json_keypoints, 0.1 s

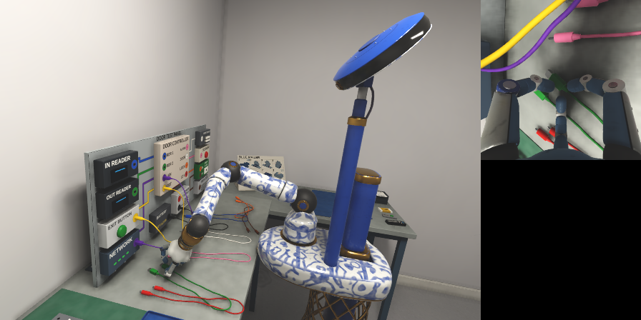R 539 283 16, 50 -15 -85, -82 22 -53, 23, tips 0 -19 133, 17 10 133, -17 10 133. Base. Camera 137 1055 663, 19 -95 -24, -97 -22 8
{"arm": {"points": [478.5, 300.7, 117.7, 556.6, 278.0, 26.9, 521.5, 287.6, 4.4], "thumb": [0.0, -19.3, 132.8], "index": [17.1, 9.6, 132.7], "middle": [-16.5, 10.1, 132.8]}, "base": [0.0, 0.0, 0.000]}

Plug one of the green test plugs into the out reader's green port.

{"arm": {"points": [478.4, 300.7, 114.3, 556.7, 278.2, 23.7, 521.6, 287.7, 1.0], "thumb": [0.0, -19.2, 132.2], "index": [17.1, 9.5, 132.8], "middle": [-16.4, 10.0, 132.9]}, "base": [0.2, 0.0, 0.000]}
